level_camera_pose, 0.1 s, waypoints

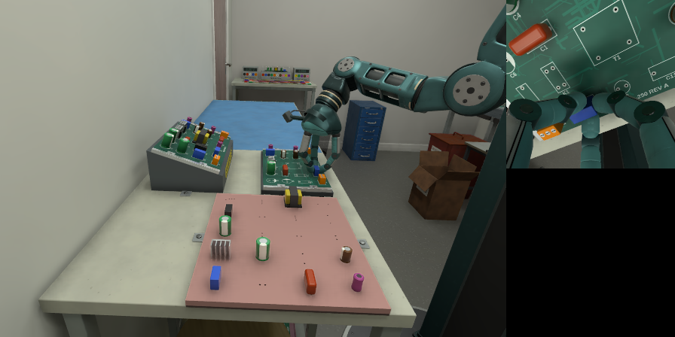R 172 288 685, -1 100 -5, 87 3 49, 9, tips 0 -14 152, 9 5 151, -12 7 152. Base. Camera 1100, 1 40 92, 100 -3 0
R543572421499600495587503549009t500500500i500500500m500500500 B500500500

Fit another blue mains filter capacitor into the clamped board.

R543572421499600495587503549018t500496500i505503501m496502500
